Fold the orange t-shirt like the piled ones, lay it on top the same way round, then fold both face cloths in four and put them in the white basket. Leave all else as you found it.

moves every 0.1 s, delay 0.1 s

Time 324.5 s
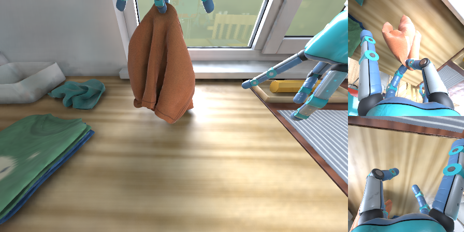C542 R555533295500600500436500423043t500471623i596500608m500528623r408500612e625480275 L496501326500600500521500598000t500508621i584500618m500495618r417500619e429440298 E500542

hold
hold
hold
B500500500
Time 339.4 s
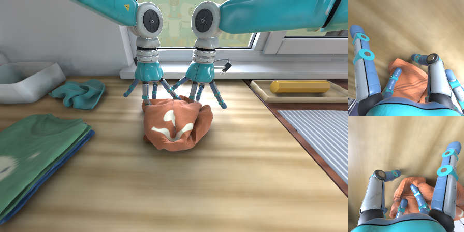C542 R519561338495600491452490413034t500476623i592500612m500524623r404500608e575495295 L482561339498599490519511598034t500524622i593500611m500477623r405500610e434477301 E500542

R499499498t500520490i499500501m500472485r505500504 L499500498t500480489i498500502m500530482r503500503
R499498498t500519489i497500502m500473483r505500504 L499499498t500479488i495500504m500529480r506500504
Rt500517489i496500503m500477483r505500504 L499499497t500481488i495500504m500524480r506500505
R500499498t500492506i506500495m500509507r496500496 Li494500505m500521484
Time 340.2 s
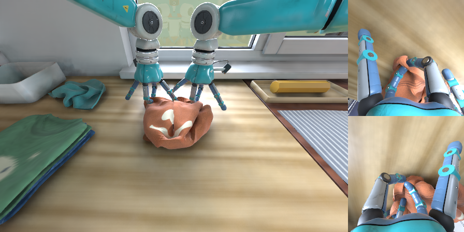C542 R519562337495599491452490413000t500491619i592500612m500504616r408500612e575495295 L482561338498599490519511598000t500510619i586500617m500496615r412500616e433476301 E500542

R500501497t500514492i495500504m500483489r506500504 Lt500482490m500521486
R500501498t500514492i494500504r506500504 L499500497t500482489i499500500
R499501498i497500502m500482488r506500504 Lm500522484
Rt500516489m500478484r505500503 L499501497t500479486m500525480
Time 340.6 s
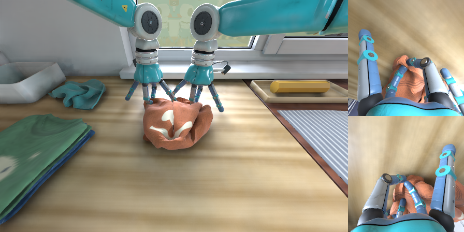C542 R518562337495600492452490413000t500492620i586500617m500504618r415500617e575496295 L482561337498599490519510598000t500509621i585500618m500496618r414500617e433476301 E500542

R499500497t500523482i498500501m500470472 Lt500477483i496500502m500527476
Rt500524481m500469470 L499501497t500475481i494500503m500530472r503500502
R500500497t500524480i498500501 L499500497t500475479i494500503m500531470
R499500497i497500501r502500501 L500500497i495500502m500531469
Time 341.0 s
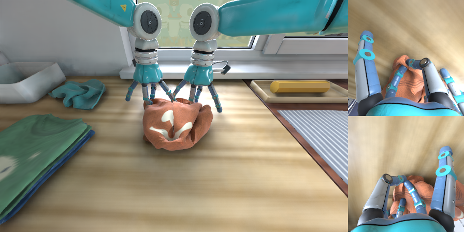C542 R518562336495600492452490413000t500492620i583500619m500504619r420500620e575496295 L482561337498599490519510598000t500509621i581500619m500496619r415500617e432476301 E500542

Ri497500502 Li496500502r502500501
Ri496500502 L500500498
Lt500475479
Ri499500500r501500500 Lr504500502
Ri499500500 Lr505500503
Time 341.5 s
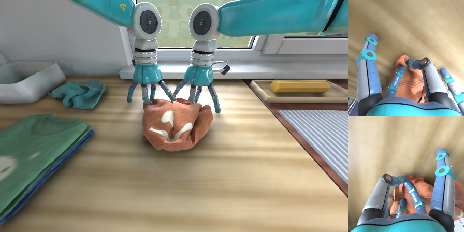C542 R518562336495600491452490413000t500493620i578500621m500504619r422500621e575496295 L481561336498599490519511598000t500509621i575500622m500496619r416500617e432475301 E500542

Ri498500501r501500500 Lr505500503
Ri497500501r502500501 Lr505500503
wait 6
R501500499
R502496499500498499500 L499497499500499500500
R504492500500497499500 L499493499
R507486500501495499500 L499487499501498500500
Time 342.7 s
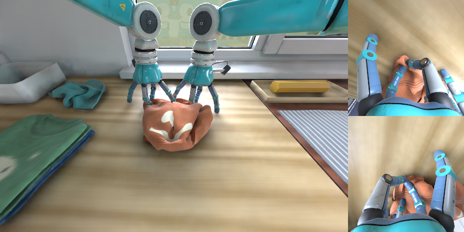C542 R518562335496600491453490412000t500493620i575500622m500504619r424500622e576495295 L481561336499599489518511598000t500509621i575500622m500496619r417500618e431475301 E500542

R509481500501494498500 L498482500502497500500
R511478500501493498500 L497479500502497500500r503500501
R513476499501491498500 L496477499502497499500
R516475499502490499500 L496476499503497499500r502500501
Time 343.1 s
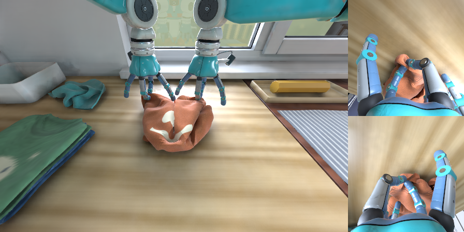C542 R522555336499600492461492408000t500493620i575500622m500504619r424500622e579492296 L480554336499600492515509599000t500509621i575500622m500496619r421500620e428470302 E500542

R517476498502491500500 L494477499503497500500r503500501
R518476497502491500500 L492477498502496501500
R518477497503490500500 L492477497502496500500
R517477497503490500500 L492477497503497500500
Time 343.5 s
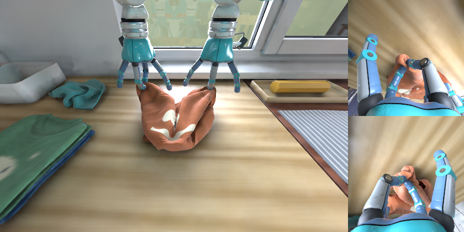C542 R529545335500600495474496404000t500493620i575500622m500504619r424500622e588486296 L478545336500600495509505599000t500509621i575500622m500496619r424500622e423462301 E500542

R516476497502491500500 L492477497503497500500
R514475497502492500500 L493476497502497500500
R512474497501493500500 L494474497501497500500
R509473497500494500500 L496473497
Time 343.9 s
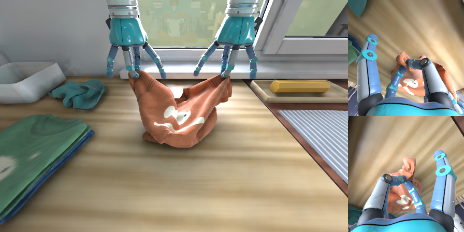C542 R536535334501600500488500401000t500493620i575500622m500504619r424500622e596481294 L474535335500600499505501600000t500509621i575500622m500496619r425500622e418454300 E500542

R508473498500495500500 L496473497500498500500
R506475498500496500500 L496475498
R505478497500496500500 L497478498
R503482498500497500500 L498481498500499500500
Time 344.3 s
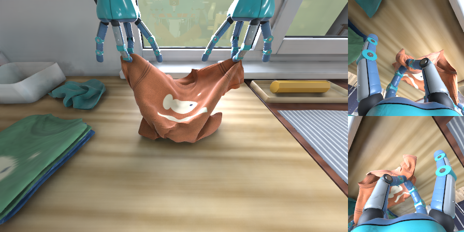C542 R540524334501600500496500400000t500493620i575500622m500504619r424500622e600475294 L473524334500600500502500600000t500509621i575500622m500496619r425500622e414448298 E500542

R502487498500498500500 L499486498
R500493499 L499493499
R500496500m500470469
hold
